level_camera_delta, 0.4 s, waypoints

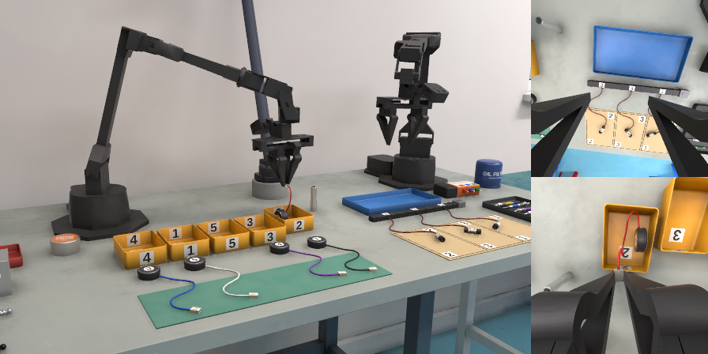R 45 281 1163, 2 100 -3, -83 0 -56, 9. L 328 195 1234, -5 100 -1, 87 5 48, 66. Camera 379, 0 23 97, 100 -1 0

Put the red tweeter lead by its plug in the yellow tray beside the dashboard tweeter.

R494520475499422502496 L499500499500500500500
